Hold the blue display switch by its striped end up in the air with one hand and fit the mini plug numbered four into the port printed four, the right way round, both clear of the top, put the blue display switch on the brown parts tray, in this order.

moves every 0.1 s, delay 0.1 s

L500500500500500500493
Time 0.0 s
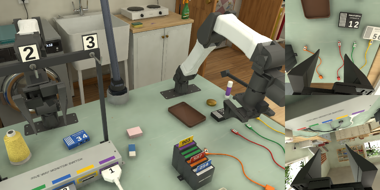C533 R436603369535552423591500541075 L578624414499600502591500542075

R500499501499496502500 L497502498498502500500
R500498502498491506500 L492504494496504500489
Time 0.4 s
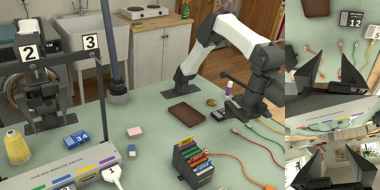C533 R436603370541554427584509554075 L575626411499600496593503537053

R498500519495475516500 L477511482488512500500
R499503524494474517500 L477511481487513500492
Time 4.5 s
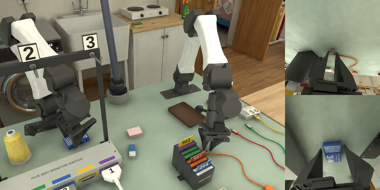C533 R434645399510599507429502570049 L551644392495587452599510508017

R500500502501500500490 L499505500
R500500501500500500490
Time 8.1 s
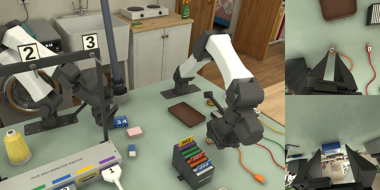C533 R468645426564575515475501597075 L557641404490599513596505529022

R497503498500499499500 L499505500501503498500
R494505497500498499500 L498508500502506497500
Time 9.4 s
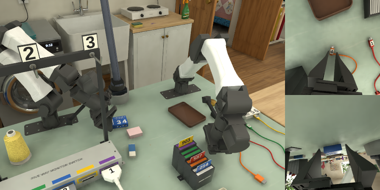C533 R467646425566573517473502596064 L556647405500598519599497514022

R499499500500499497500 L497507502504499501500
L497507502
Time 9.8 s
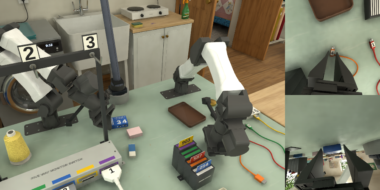C533 R467645425568571517473503596050 L555647405500598521599497514012

R500501501501500500490
R500501500501500500490
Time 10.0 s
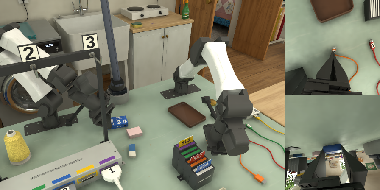C533 R467645425568571517473503596049 L555646405499598522599498515000

R500500501500499500490 L500509500
R499495501 L500504500
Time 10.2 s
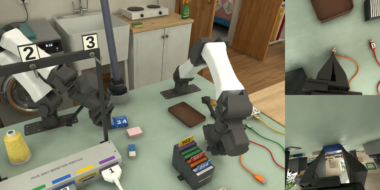C533 R467645425568571518472503596049 L555646405499598522599498515000

R500488501 L500498501500499500500
R506477503497498501500 L498492504498496503500
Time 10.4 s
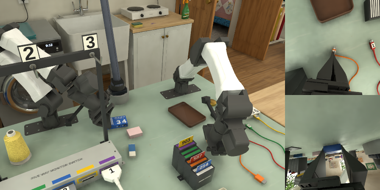C533 R466645425567572518472502596049 L555646406499598522599498515000

R516466504492495502500 L494486506493493506500
R530458507488492504500 L492478510488488509500
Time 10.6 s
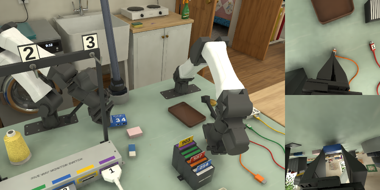C533 R467640426564575517470505595049 L554644407495598520598502519000

R541458508485490507500 L492472513485484511500
R551463506483490509500 L490471515484482513500
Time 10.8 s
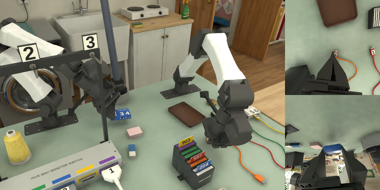C533 R474632428559579513463512592049 L553639409487599510596510528000

R558470503483489510500 L488474517484482513500
R562477499484489511500 L487476519484483513500
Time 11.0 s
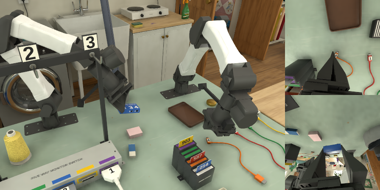C533 R484626429553584507456520588049 L551634412479598497591521537000

R565481496484489512500 L487477520484483513500
R565484492483489512500 L487475520484483513500
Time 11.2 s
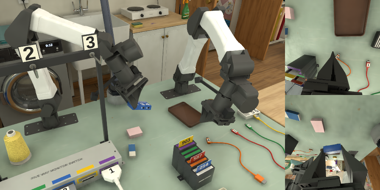C533 R495623428546589502448525582049 L548629416472595484584532544000

R563485489483489511500 L486475520484483513500
R554489488485490509500 L488477517486485512500
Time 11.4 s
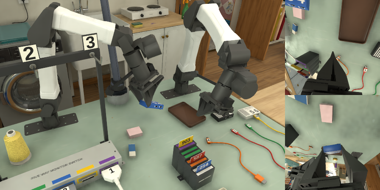C533 R507620426539592494441530575049 L546624420467590471576544549000

R542493489488492507500 L490482513489488509500
R525496493493495505500 L494489507493492506500
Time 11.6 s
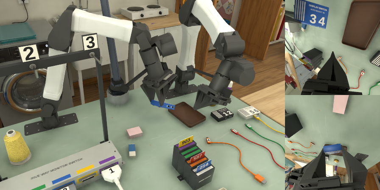C533 R516618424535593489435533569049 L544620422464585462569552551000

hold
R504498501
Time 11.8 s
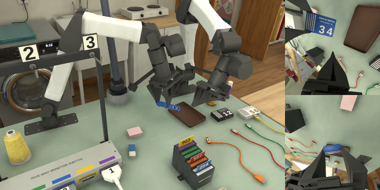C533 R518618424533594487433532567049 L543619423464583458566555552000

hold
R503497499 L501500499500500500522
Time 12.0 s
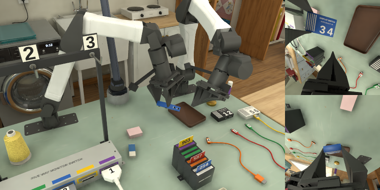C533 R518618424533594487433532567049 L543619423464583458566555552000

R497496497 L506506497503505496500
R491496496 L512514493506510492500
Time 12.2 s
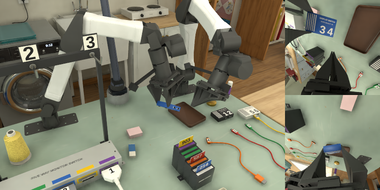C533 R517618423533594487433532567049 L544621423464585462569551550022

R485496493 L517520486510514488500
R484495492 L516523483512517486500
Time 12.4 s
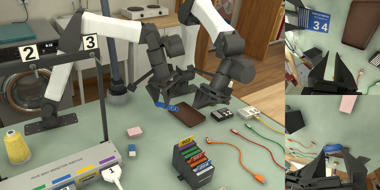C533 R515619423532594487433532567049 L547624421467589468575545548022

R490494493 L514522481514518485500
L511520482514518485500
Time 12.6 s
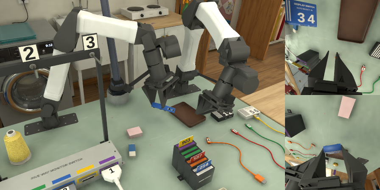C533 R512618421532594487433532567049 L550629416475595482586531540022

L509517483515518485500
L507517483515518485500
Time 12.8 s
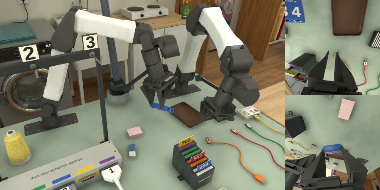C533 R512618421532594487433532567049 L551632414480598491591522535022

L507519482515518485500
L508521481514517486500
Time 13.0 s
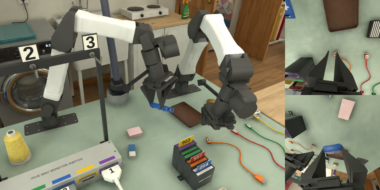C533 R512618421532594487433532567049 L553636409492600504597507523022

L507521483511514488500
L506521486509511491500
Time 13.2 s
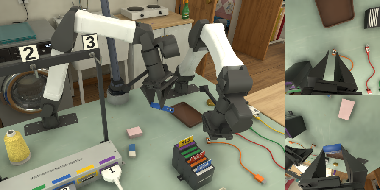C533 R512618421532594487433532567049 L555640406500599511599499515022

L503520494506507495500
L502518500504503498500
